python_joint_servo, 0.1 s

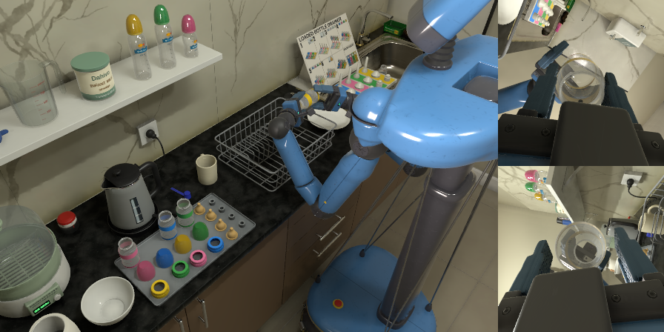R joints -3 -9 140 71 -51 28, 458 -34 273, 60 76 23, 34 1 -94, 80. L joints 4 12 134 76 -88 76, 461 24 274, 28 -95 -10, 34 0 94, 56. Torso joints 590. Base. Camera -331 1143 1152, 52 -54 -66, -73 -69 -1
right.servo_j([-0.046, -0.155, 2.450, 1.239, -0.891, 0.487])
right.gripper.move(0.080)
left.servo_j([0.068, 0.202, 2.340, 1.332, -1.536, 1.320])
left.gripper.move(0.056)
torso.move(0.590)
base.move(0.000, 0.000, 0.000)

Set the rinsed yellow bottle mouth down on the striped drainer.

right.gripper.move(0.045)
left.gripper.move(0.044)
